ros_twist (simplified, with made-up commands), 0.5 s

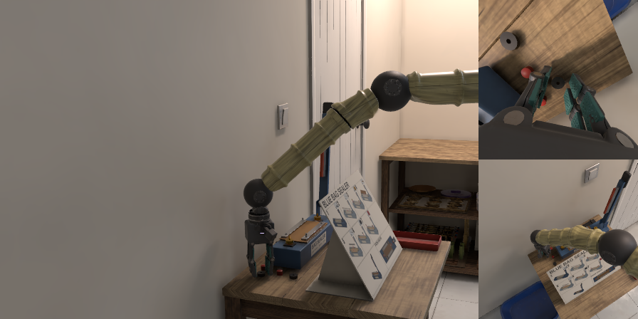R 919 -535 27, -1 0 -100, 99 -10 -1, 36. Base. Camera 1432 1053 691, -27 -94 -19, -96 28 -3

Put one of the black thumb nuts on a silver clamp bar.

twist: {linear: {x: 0.000, y: 0.000, z: -0.011}, angular: {x: 0.00, y: 0.00, z: 0.00}}
gripper: {position: 0.017}
cmd_vel: {linear: {x: 0.000, y: 0.000}, angular: {z: 0.000}}
